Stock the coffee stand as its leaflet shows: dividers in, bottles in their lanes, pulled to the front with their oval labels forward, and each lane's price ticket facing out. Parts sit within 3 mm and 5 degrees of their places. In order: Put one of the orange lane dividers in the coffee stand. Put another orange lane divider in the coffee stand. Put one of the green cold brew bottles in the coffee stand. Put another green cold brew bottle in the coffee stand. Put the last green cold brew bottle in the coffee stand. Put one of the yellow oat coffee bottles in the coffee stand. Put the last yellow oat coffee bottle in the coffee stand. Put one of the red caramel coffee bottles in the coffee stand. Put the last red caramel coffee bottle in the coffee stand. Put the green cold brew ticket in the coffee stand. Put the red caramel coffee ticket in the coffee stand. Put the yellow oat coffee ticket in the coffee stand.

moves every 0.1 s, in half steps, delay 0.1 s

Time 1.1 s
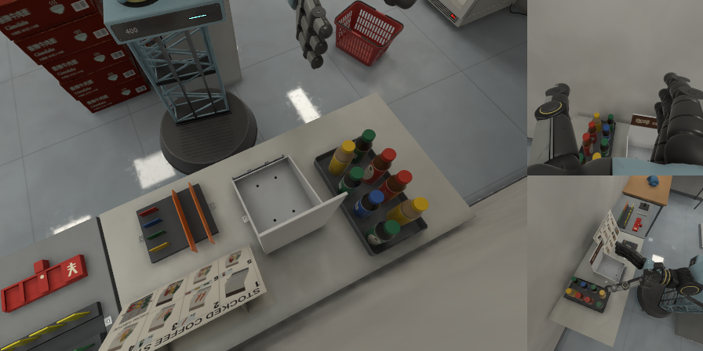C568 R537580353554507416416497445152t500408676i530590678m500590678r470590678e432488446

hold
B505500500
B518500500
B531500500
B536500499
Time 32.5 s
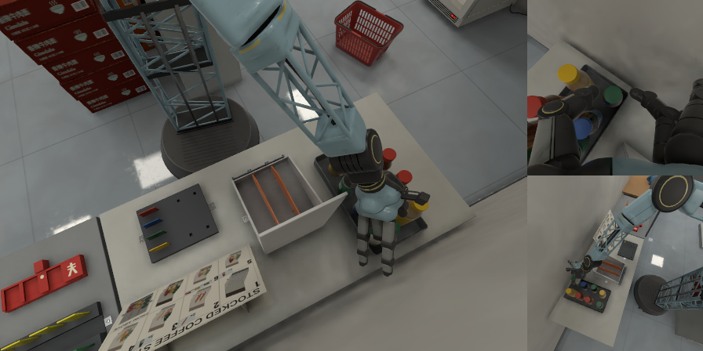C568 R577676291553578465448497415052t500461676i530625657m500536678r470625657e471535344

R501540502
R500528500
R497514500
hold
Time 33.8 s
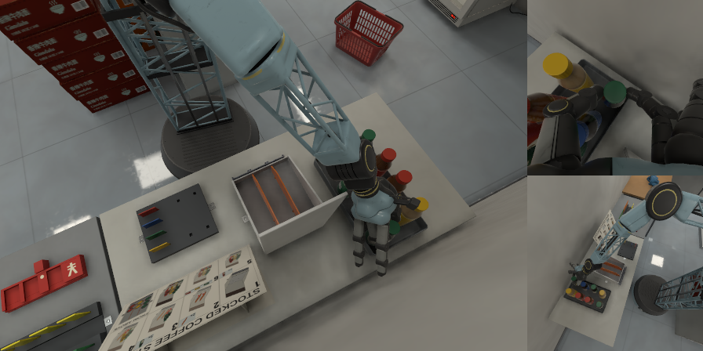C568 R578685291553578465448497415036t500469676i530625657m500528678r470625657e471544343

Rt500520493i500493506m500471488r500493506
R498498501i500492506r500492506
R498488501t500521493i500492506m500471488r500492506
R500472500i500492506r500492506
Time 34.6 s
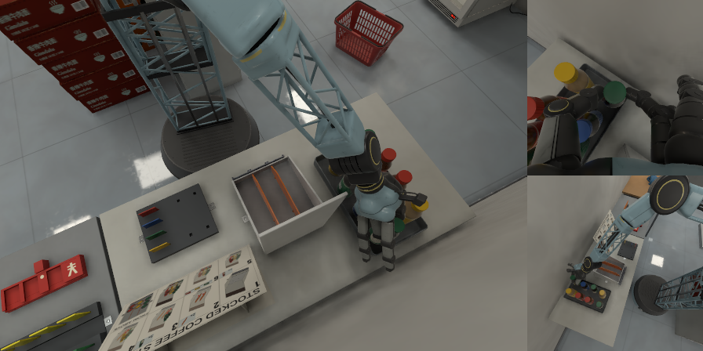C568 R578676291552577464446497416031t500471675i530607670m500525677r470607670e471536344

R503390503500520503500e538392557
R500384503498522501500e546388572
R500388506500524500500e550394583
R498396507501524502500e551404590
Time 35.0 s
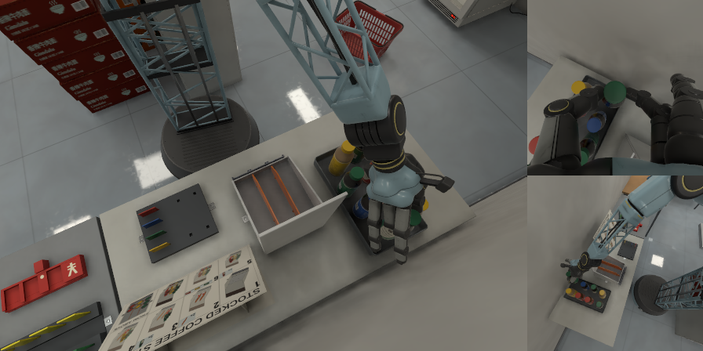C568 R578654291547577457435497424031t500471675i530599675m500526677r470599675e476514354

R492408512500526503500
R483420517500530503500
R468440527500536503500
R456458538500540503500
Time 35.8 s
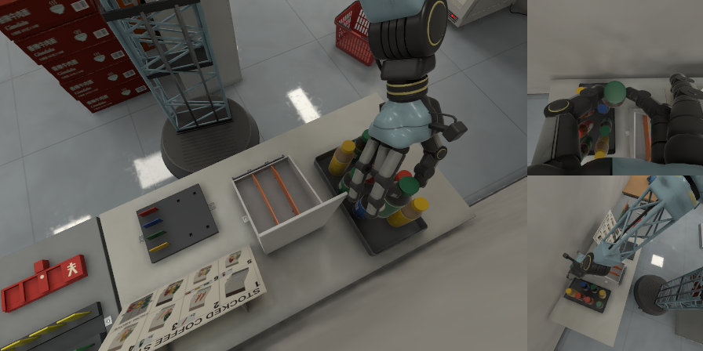C568 R564629302519577440406498467031t500471675i530599675m500526677r470599675e485487379

R412530570500554503500
R411532571501556502500e525504529
R409534573501558502500
R408534574500558503500
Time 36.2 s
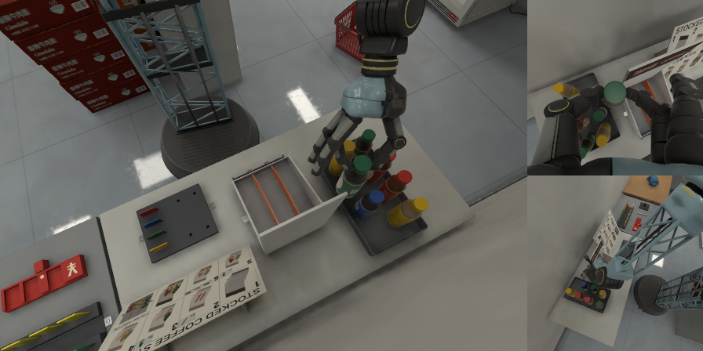C568 R545635317494578437400498507031t500471675i530599675m500526677r470599675e489485386

R408536571501558504500
R410538570503558503500
R419542562501554502500
R431548552500548503500
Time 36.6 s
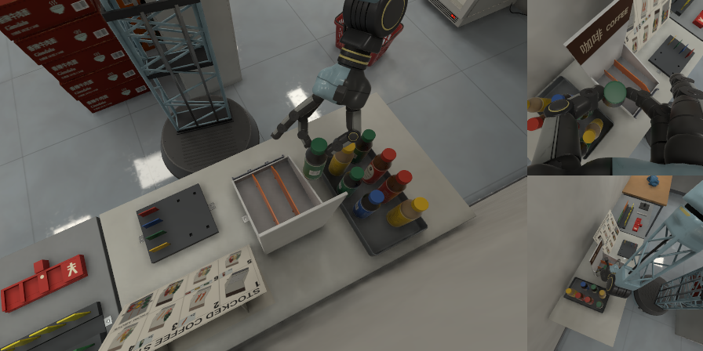C568 R525642332469578445412498548031t500471675i530599675m500526677r470599675e492488388

R447546540501540504500
R462542530503530503500
R474530519501522502500
R482522516500516500500
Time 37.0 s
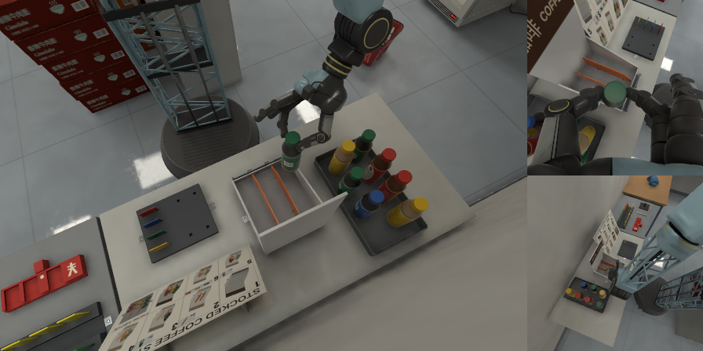C568 R513652341453577457430497571031t500471675i530599675m500526677r470599675e495495385

R489514509500510500500
R495510504
R498504501
R498502501500502500500
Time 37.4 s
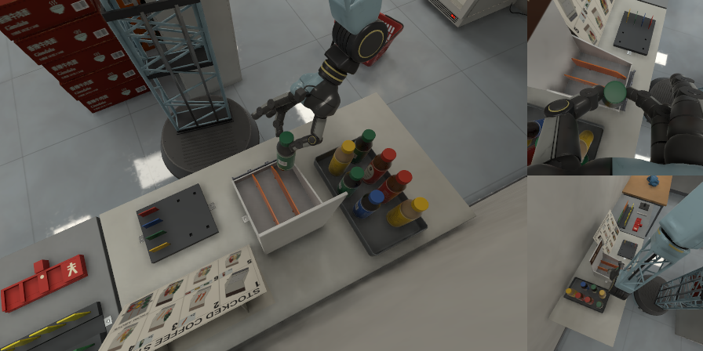C568 R510656344450577461436497577031t500471675i530599675m500526677r470599675e496498383

hold
hold
hold
hold
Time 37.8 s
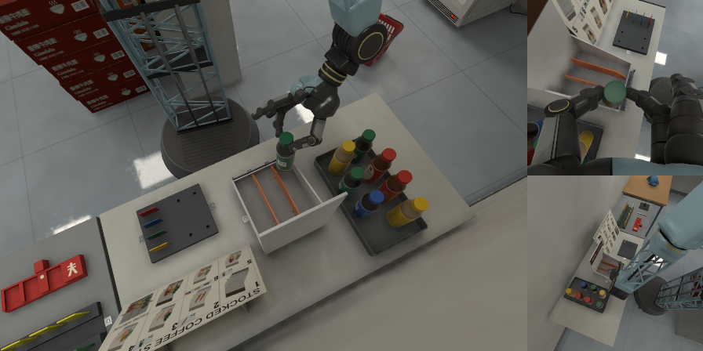C568 R510657344450577461436497577031t500471675i530599675m500526677r470599675e497499383

R500512500e508510503
R498528501500502500500e513524500
R498546504e517538496
R495558507e522548495
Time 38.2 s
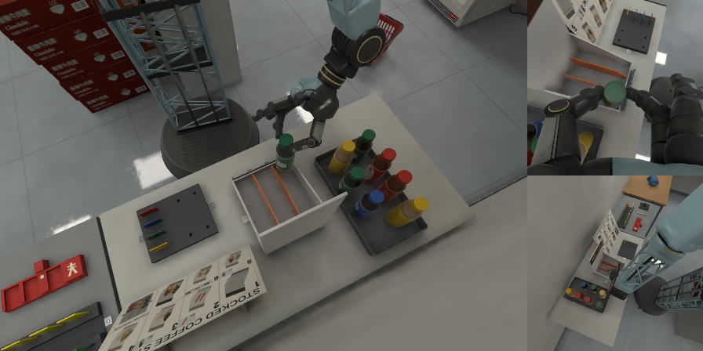C568 R510660344449577462437497578031t500471675i530599675m500526677r470599675e498501383

R495554507e520544496
R497542505e514534498
R497528503e509524498
R497516503e506514500
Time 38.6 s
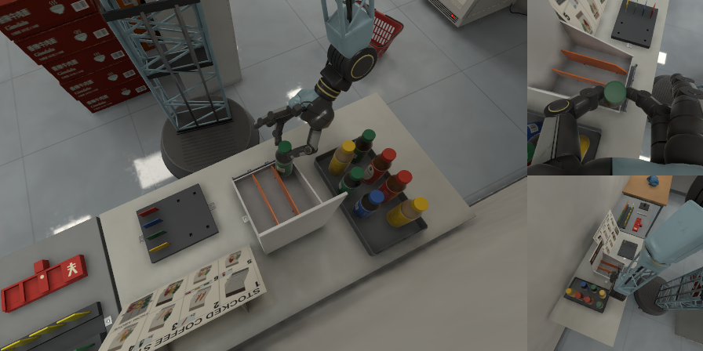C568 R509671345449577462437497578031t500471675i530599675m500526677r470599675e502511382

R498506501502500499500e503504500
hold
hold
hold
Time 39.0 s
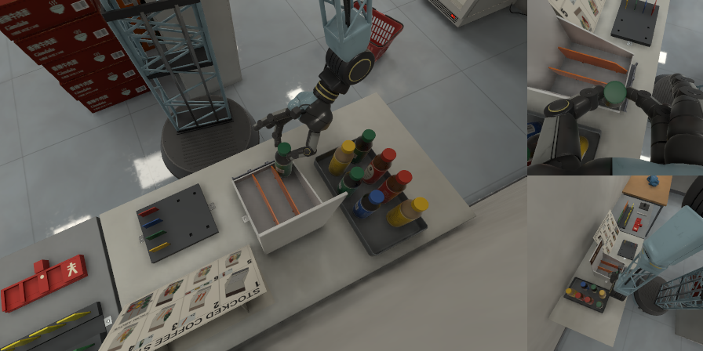C568 R509673345449577462437497578031t500471675i530599675m500526677r470599675e503512382

R498504501t500510497m500484495
Rt500501500m500499500
Rt500499500m500501500
hold
Rt500499500
Rt500499500m500501500
Rt500495500i500502499m500505500r500502499
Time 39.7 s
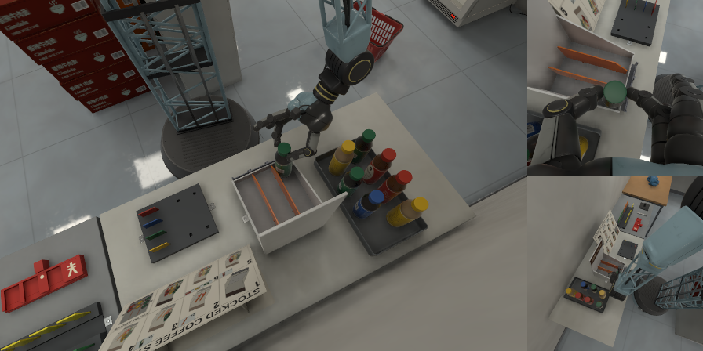C568 R509674345449577462437497578036t500469675i530599675m500528678r470599675e503512382

Rt500494500i500513492m500507500r500513492
Rt500493500i500515491m500505500r500515491
Rt500498500i500515490r500514490
Ri500512491r500512491
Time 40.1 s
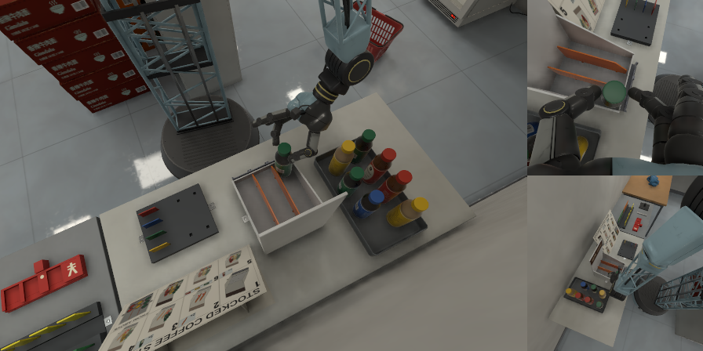C568 R509674345449577462437497578048t500463675i530612668m500534678r470612668e503513382

Ri500506495r500506495
Ri500506495
Ri500505496r500505496
Ri500505496r500505496
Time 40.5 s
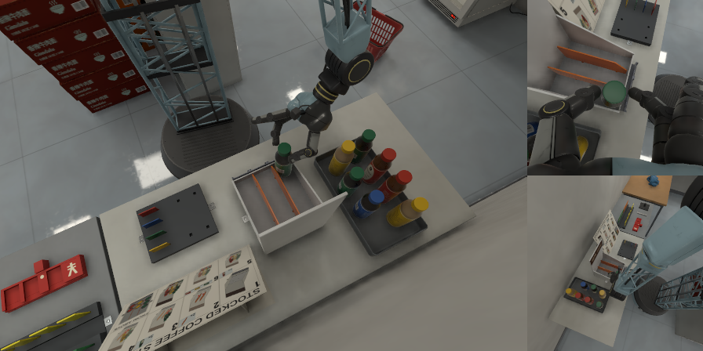C568 R509674345449577462437497578047t500463675i530617663m500534678r470617664e503512382

R500490500t500498500i500505496m500503500r500505496
R500472500i500505495r500505495
R503458500500498500500r500504496
R510450499502492499500i500504496r500504496
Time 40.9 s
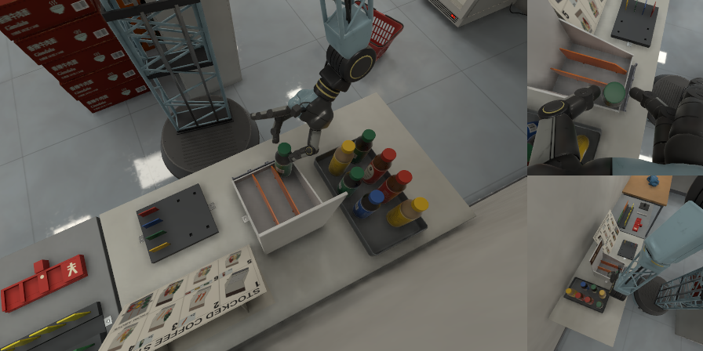C568 R509670345449577462437497578051t500462675i530621660m500536678r470621660e502510382

R530458492503484497500i500503497r500503497
R557478483503476497500i500503497
R583500476503470497500
R606518473505466496500i500503497r500503497
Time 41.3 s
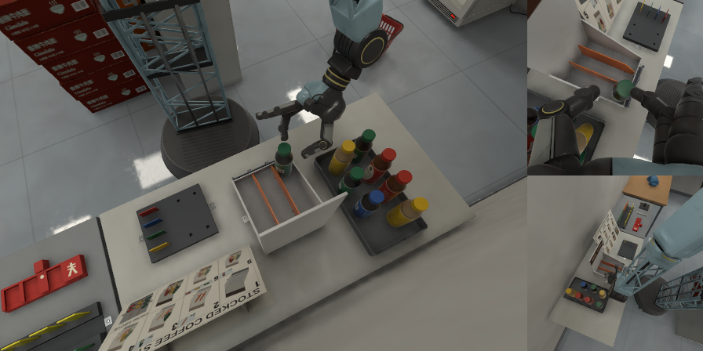C568 R518663342457579457427496568052t500461675i530620661m500537678r470619662e500503384

R616528469506462495500i500503497r500503497e520542501
R619530466506460495500i500503497r500503497e520548499
R614528470506462495500i500506495r500506494e517548496
R606526473506466495500e515548493
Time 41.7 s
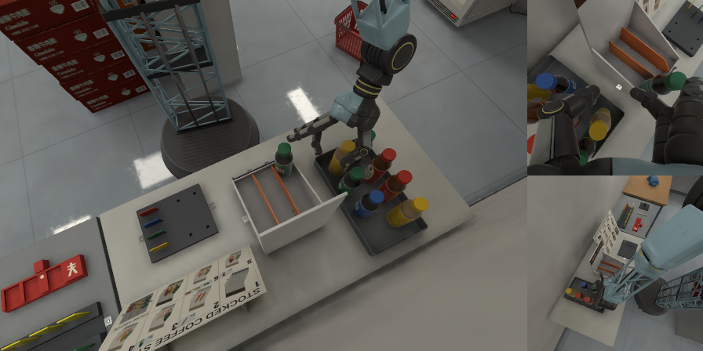C568 R544669335471582451411495545052t500461675i530618663m500537678r470617663e503512383

R583522476503472495500i500507493
R554514483503480495500i500503497
R532508491502488496500i500502498
R515502495500494497500
